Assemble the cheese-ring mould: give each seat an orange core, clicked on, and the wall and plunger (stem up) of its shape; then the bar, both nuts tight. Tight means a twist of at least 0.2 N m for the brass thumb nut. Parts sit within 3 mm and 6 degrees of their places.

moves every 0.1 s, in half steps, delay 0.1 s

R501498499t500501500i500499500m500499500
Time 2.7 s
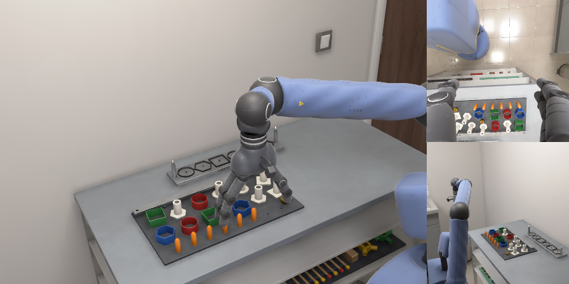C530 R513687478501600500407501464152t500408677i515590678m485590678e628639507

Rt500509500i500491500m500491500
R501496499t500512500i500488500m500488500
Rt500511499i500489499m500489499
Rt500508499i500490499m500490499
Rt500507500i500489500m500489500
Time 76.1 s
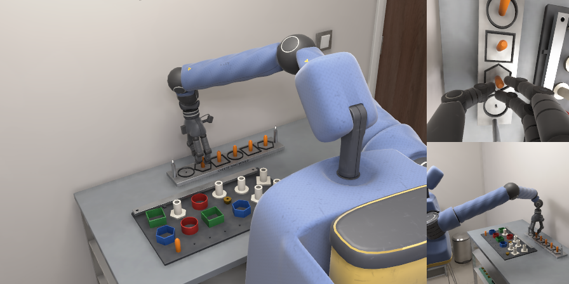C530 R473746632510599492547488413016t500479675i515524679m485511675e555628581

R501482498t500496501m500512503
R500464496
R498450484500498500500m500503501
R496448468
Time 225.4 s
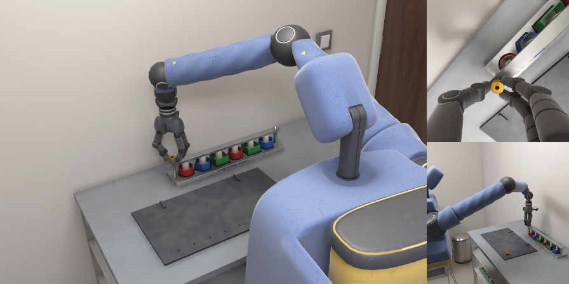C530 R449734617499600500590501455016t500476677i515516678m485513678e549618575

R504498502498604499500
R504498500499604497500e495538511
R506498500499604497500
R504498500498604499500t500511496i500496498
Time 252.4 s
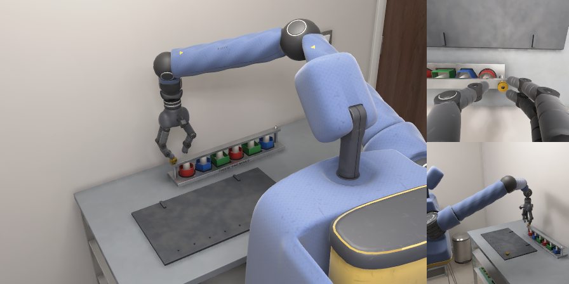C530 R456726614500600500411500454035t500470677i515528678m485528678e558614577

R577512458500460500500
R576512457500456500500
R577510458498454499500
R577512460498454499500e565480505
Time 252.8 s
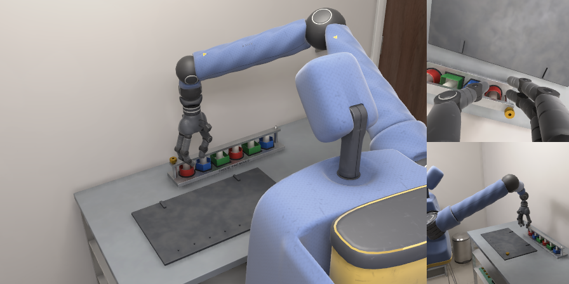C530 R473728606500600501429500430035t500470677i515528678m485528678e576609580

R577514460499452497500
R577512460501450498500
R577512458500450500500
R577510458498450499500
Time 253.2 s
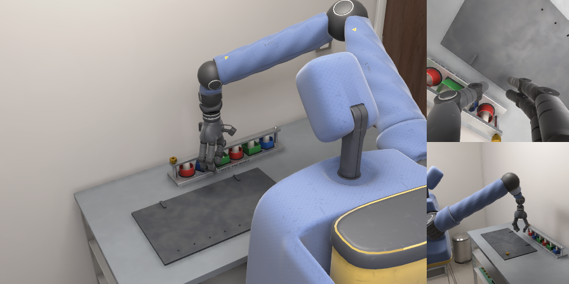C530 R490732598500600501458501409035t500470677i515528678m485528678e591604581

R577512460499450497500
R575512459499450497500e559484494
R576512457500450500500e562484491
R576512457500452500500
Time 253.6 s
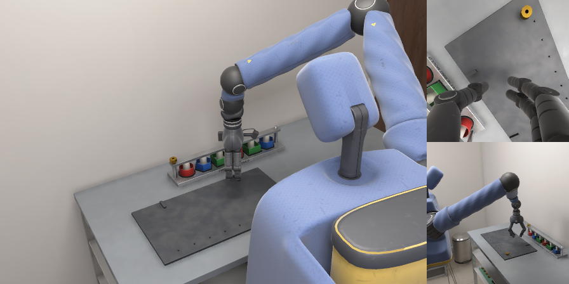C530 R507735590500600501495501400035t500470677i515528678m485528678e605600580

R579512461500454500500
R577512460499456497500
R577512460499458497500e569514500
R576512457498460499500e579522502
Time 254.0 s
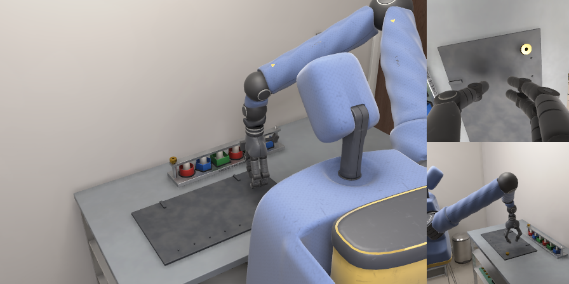C530 R524738581500600501530501405035t500470677i515528678m485528678e620598578

R577514460500464500500e585542508
R573514463501468498500e575542507
R564516465499474497500
R538518476499484497500
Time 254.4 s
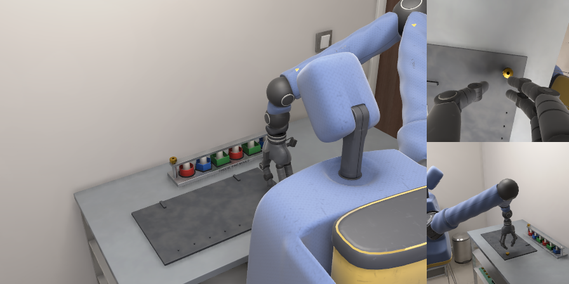C530 R543742572500600501557501418035t500470677i515528678m485528678e640605578

R516520487500492500500
R504516495
hold
hold
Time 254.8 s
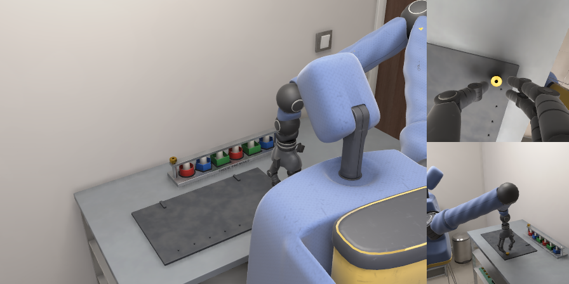C530 R547746570500600500562501421035t500470677i515528678m485528678e642608579

hold
R497510501
R496524505499498497500t500505500i500496500m500495500
R497530503t500506500i500495500
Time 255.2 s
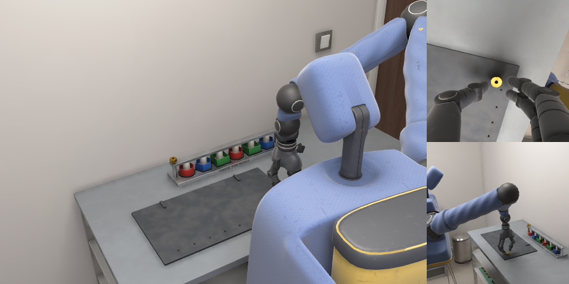C530 R546747571500600500562500421035t500471677i515528678m485528678e640609580

R498526499t500506500i500495500m500494500
R501514498t500506500i500495500m500494500
Rt500500499i500495500m500494500
Ri500495500m500494500
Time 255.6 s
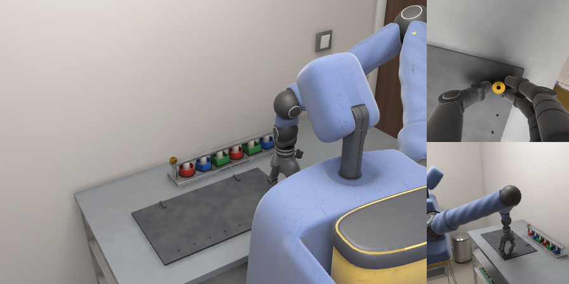C530 R546752571501600500562499422021t500478677i515522678m485521678e639612581

Rt500498500i500495500m500494500
Ri500501500m500494500
Rt500501500i500499500m500499500
Rt500506498i500497498m500498498
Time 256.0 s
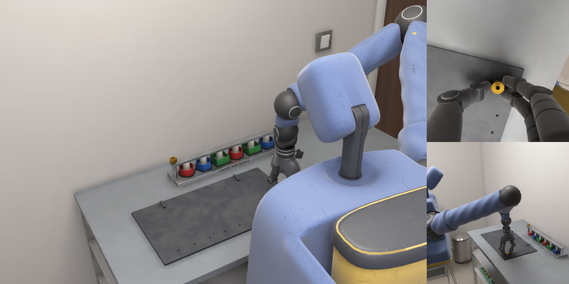C530 R546752571501600500562499422020t500475677i515519678m485515679e639612581

Rt500509497i500493498m500496498
Rt500507497i500495498
Rt500506498i500495498m500495498
R499494497
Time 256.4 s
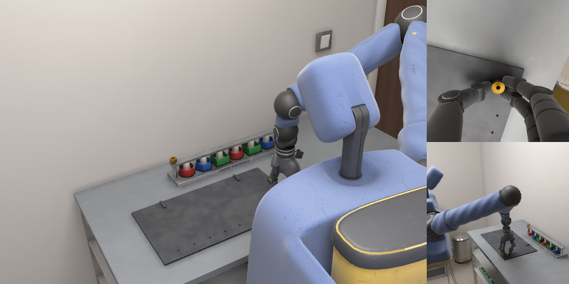C530 R546752571501600500562499422017t500477676i515518678m485516678e639612581

R498482499e507490494
R498468504500498500500i500495499e512480487
R499458523500492500500e523490490
R501454546500484500500e536516497
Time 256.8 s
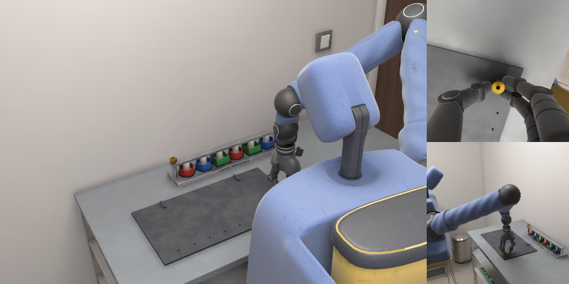C530 R546748572501600500563499422017t500477676i515518678m485515678e641609579

R503464568500476500500e532520500
R504476581500468500500t500508498i500493498m500495498e518510499
R503480588501464498500t500509497m500494498e505498498
R504480586501462498500i500492497e498494499
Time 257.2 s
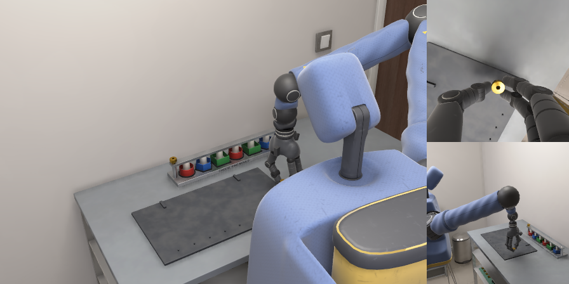C530 R547741588501600499577499437017t500477676i515518678m485515678e645611579

R504480586503460499500e494492500
R504480586503458499500e491496501
R504480586503456499500e496520509
R504478586500454500500e493522512
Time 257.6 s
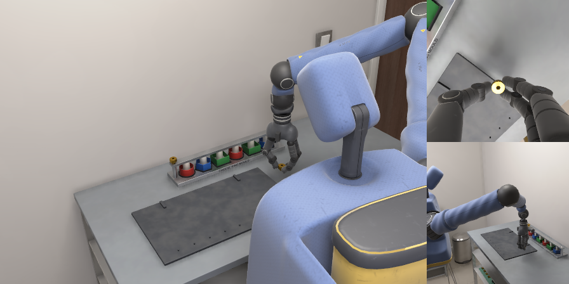C530 R548738607502600499593498463017t500477676i515518678m485515678e644611579

R506480587500454500500
R504480586503452499500
R502478585503452499500
R502478585503454499500
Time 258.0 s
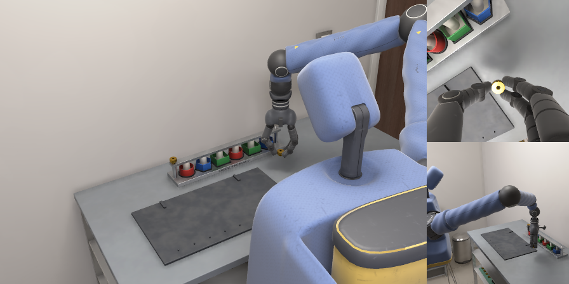C530 R549734626502600499600498497017t500477676i515518678m485515678e639610581

R504480586503456499500e466506510
R504480586503456499500e468518515
R505480584503458499500
R505480584503460499500
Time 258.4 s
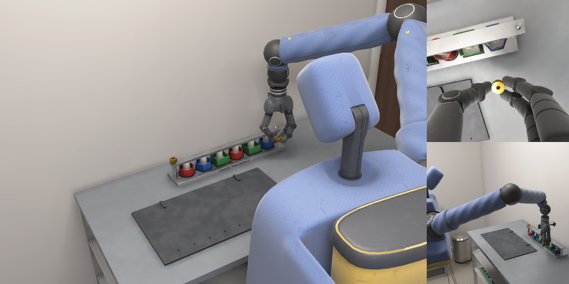C530 R550731643502600499597498526017t500477676i515518678m485515678e634611582

R504480586503462499500
R502480585503466499500
R503486577503470499500
R503492566503478499500
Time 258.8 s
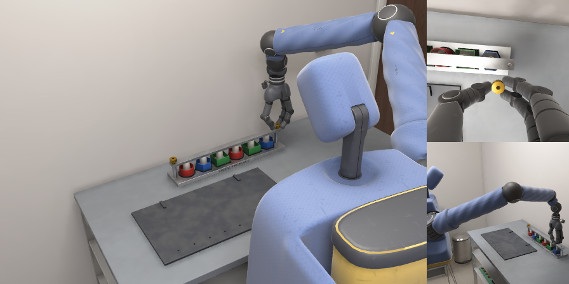C530 R551727664503600500584498554017t500477676i515518678m485515678e620611584

R502504542503486499500
R501516520
R499514502
hold
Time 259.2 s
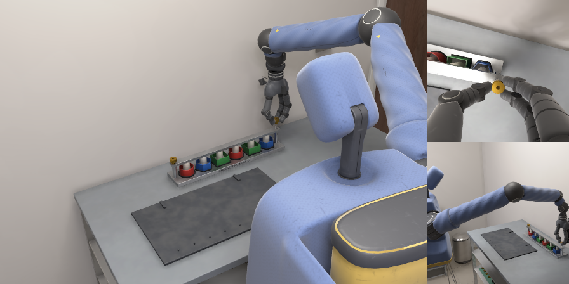C530 R552729673503600501579497561017t500477676i515518678m485515678e615613586

hold
R499496497502500501500
hold
hold
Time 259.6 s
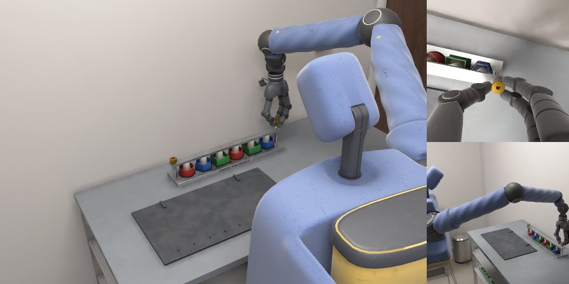C530 R552729673503600502579497561017t500477676i515518678m485515678e616613586

R498500495502500501500
R497502492
R497500492502500501500
R498500495
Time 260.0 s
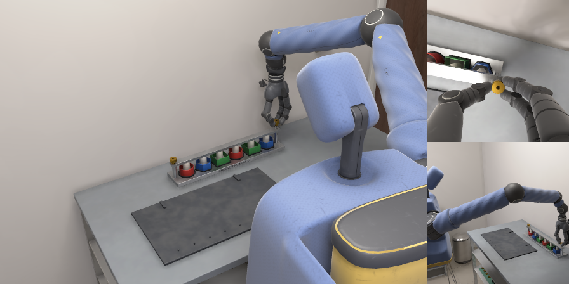C530 R552730672502600502579497561017t500477676i515518678m485515678e617614586

R499502497t500506498i500495498m500496499
R499504497
R499506497
R499506497
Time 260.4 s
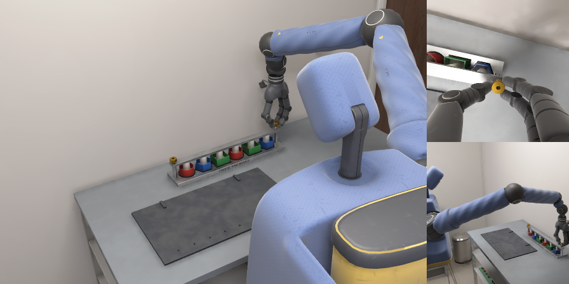C530 R551731672502600503579497561017t500477676i515518678m485516678e617614586

R499506497
R499504497
R499504497
R499508497t500507498i500494498m500495498
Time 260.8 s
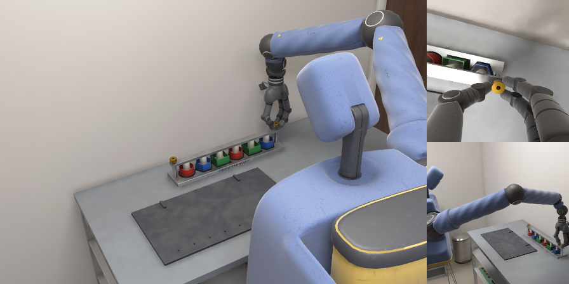C530 R551733672502600503579497561017t500477676i515518678m485516678e617615586

R499496497t500508497i500492498m500494498
hold
Rm500494498
hold
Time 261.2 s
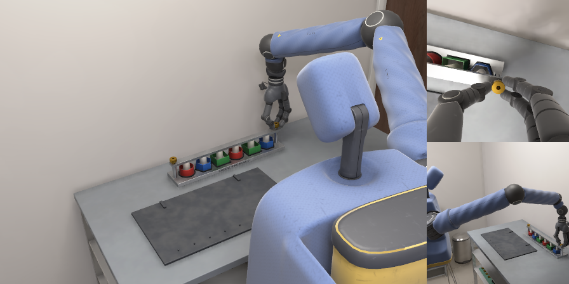C530 R551733672502600503579497561016t500478676i515518678m485515678e617615586

hold
hold
R503498499497500503500t500507498i500493498
R504498500496508505500t500505498i500495498m500496499
R505498498496544505500t500506498
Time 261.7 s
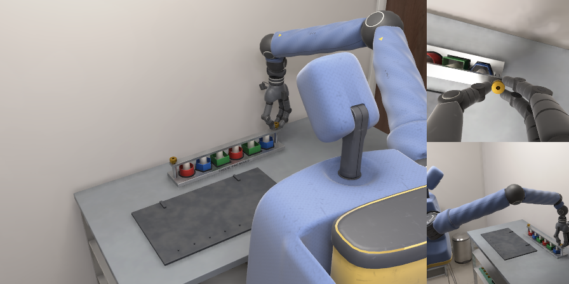C530 R551733672501600501580499561017t500477676i515517678m485515678e618615587

R503498497497582501500t500508497i500495498
R501498498498600499500t500510497i500495498m500496498
R501498498500604500500m500496498
R503498497500604500500
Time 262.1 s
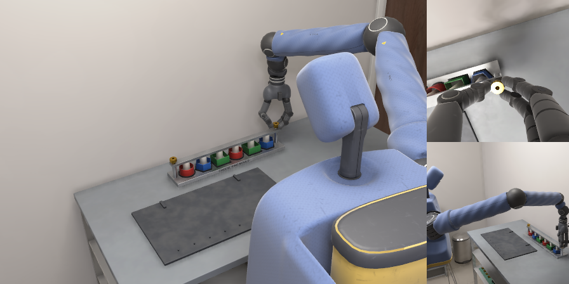C530 R551733672500600500600500506016t500476676i515516677m485514678e620621588

R503498497500604500500
R503498499498604499500e498532510
R503498499498602499500
R503498497498600499500
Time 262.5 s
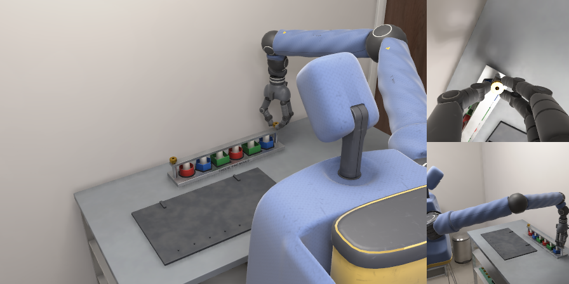C530 R551733672499600500576500435016t500476676i515516677m485514677e623627590

R505498498500600500500
R505498498501600498500
R505498498499600497500e493526508
R503498497498600499500
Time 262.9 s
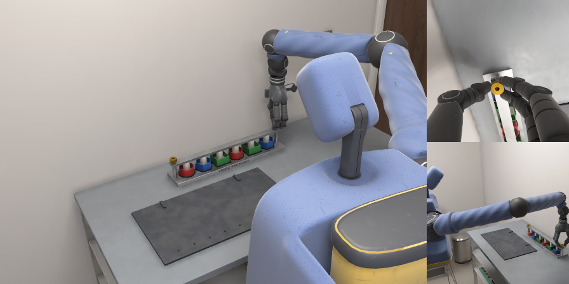C530 R551733672499600500503500400016t500477676i515515677m485516678e625634592

R504498495498598499500
R506498496498596499500e496520505
R506498496500594500500e494508504
R504498495501596498500i500496499m500492498e492506503
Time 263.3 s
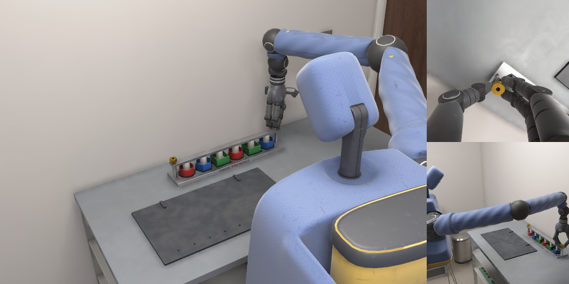C530 R551733673499600500444499417016t500478676i515516677m485517678e626637592

R504498495499596497500e490508503
R504498495498596499500e490506503
R504498495498596499500e493508501
R504498495498596499500e492510503
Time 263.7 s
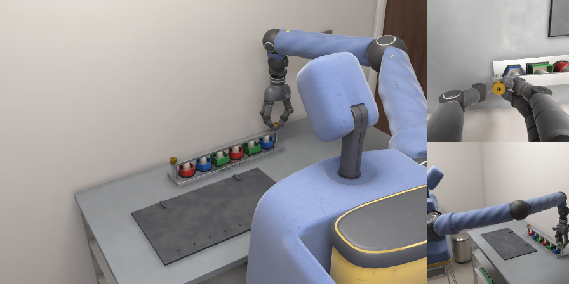C530 R552733672499600500402499482016t500479676i515517678m485518679e626637592

R503498497498596499500m500489496e493506501
R502498496501594498500e490504503
R502498496501594498500e490508504
R503498497498596499500e490506503
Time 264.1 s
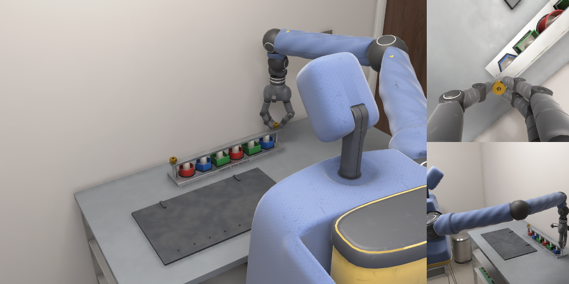C530 R551733672500600500409499542016t500479676i515517678m485518678e626636592

R503498497498596499500e490508503
R503498497498596499500e490506503
R503498497500596500500e494510504
R503498497500596500500e491508505
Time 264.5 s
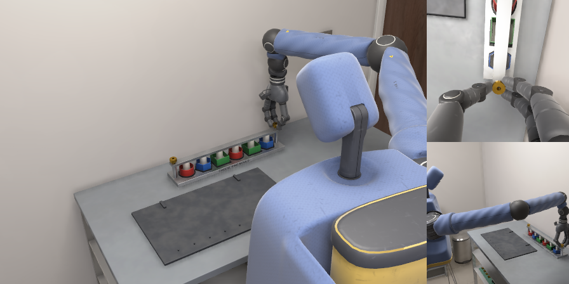C530 R551733672499600500467500594016t500479676i515517678m485517678e626637592

R505498498498596499500e490506503
R505498498498594499500t500507497m500492497e490506503
R505498498501564498500t500503499i500498499m500497499e490502503
R505498498501524498500t500501500i500501500m500501500e492494499
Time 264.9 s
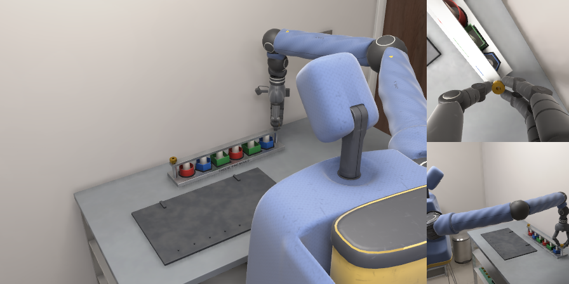C530 R551733672499600500528500596017t500477676i515517677m485516678e626636592

R504496495t500499500i500503500m500503500
R502494496500496500500t500498499i500503500m500504500
R501494498500468500500t500497500i500503500m500505501
R499494497500428500500t500494500i500507500m500509500e486488498
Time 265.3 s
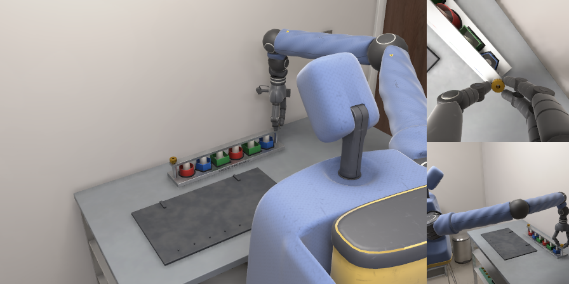C530 R552733672500600500520500598023t500475676i515521678m485520678e626635592

R497494497500406500500t500494500i500507500
R497494497502400501500t500498500i500505500
R497496497502398501500e486480497
R501496498503398499500
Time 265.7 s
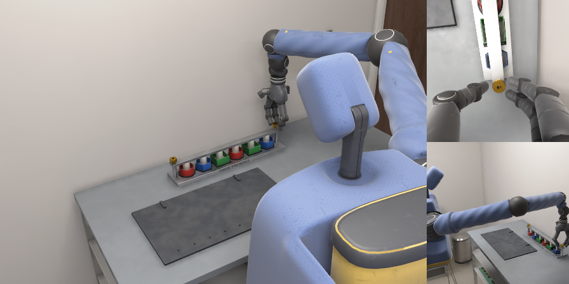C530 R552733672499600500459500591034t500470676i515527678m485527678e625631591

R499496497501398498500
R499496497500398500500e480480496
R499496497500400500500
R499494497502400501500
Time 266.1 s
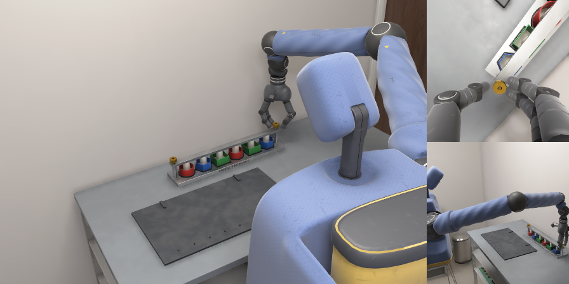C530 R552733672500600500407500538033t500471676i515527678m485527678e622625590

R497496497502398501500e481478494
R499498497502398501500
R499496497502396501500
R500496496501394498500e471474491
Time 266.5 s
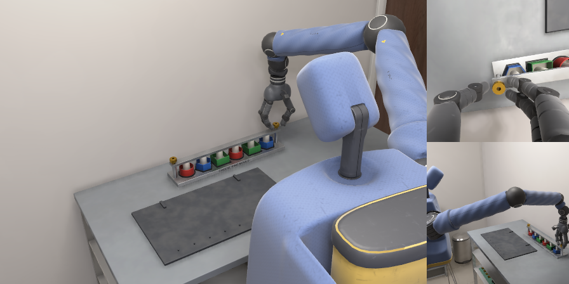C530 R552733672499600500411499454033t500471676i515527678m485527678e620618587

R499494497501394498500
R497496497502392501500e470470490
R499496497502390501500
R501496498502394501500
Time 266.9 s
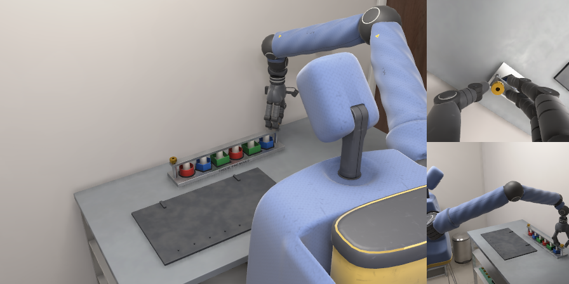C530 R552733672500600500472500404033t500471676i515527678m485527678e614609584

R499496497502398501500e483496500
R499496497502402501500e494508504
R499496497502404501500e498512506
R499496497502404501500e495510507
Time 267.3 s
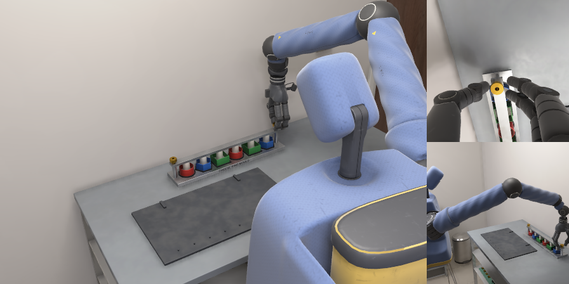C530 R552733672499600500544500410033t500471676i515527678m485527678e612607583

R499496497503402499500e493510506
R499496497501404498500e494510504
R500498496500404500500e493512506
R499498497500402500500e496510505
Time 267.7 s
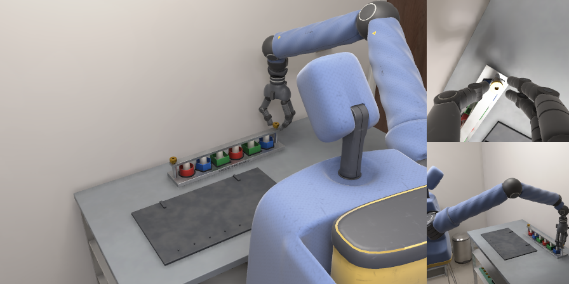C530 R552733672500600500589500454033t500471676i515527678m485527678e612607583

R501496498502402501500e496510505
R499496497502404501500e494508504
R500496496500404500500t500503500i500496500m500496500e493512506
R499496497501404498500t500504500i500495500e493512506
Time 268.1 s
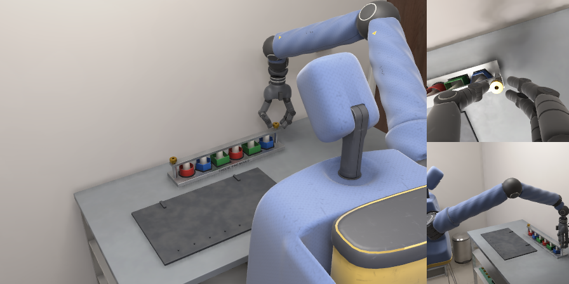C530 R552733672499600500597501524033t500471676i515527678m485527678e613607583

R499496497503404499500t500504500m500496500e493512506
R499498497500432500500t500501500i500495500m500496500e498514506
R499500497500472500500t500498500i500495500m500496500
R499502497500494500500t500498500i500495500m500496500e500520511
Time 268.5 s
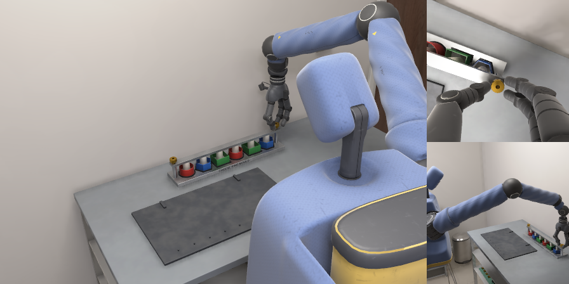C530 R552733672500600500568500573025t500474676i515521678m485521678e613608583

R499500497i500495500m500496500
Ri500495500m500496500
Ri500495500m500496500
Ri500501500m500496500
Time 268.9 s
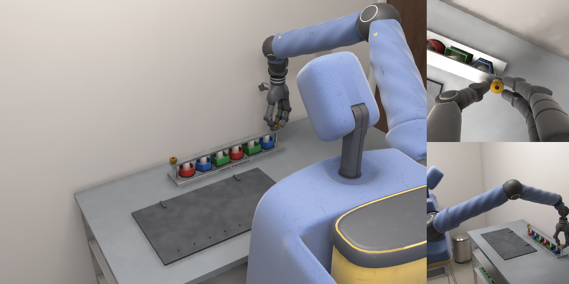C530 R552734672500600500568500573022t500473676i515517678m485518678e613609584

Ri500501499m500496500
R499498497500514500500m500496500
R499498497500552500500m500495500
R499498497500588500500t500501500i500498500m500499500e526556521
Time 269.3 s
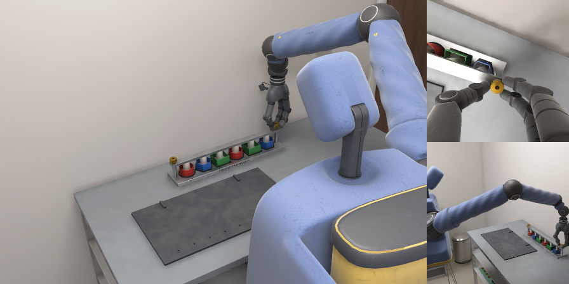C530 R552734672500600500574500567021t500473676i515518678m485514678e614609584

R500496496500604500500t500505499i500496499m500497498
R502498496498604499500t500509498i500493498m500494497
R499496497498596499500t500510497m500494497
R499496497500590500500t500510497i500495499m500493498
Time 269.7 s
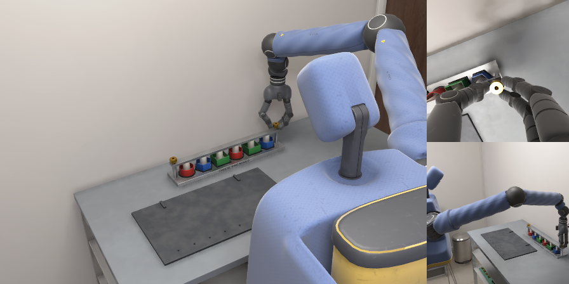C530 R552734672500600500600500491017t500475676i515515677m485513678e620620588

R501496498500590500500i500494498e503526510
R503496499500594500500
R501496498500598500500i500495498
R503498499500602500500m500493497
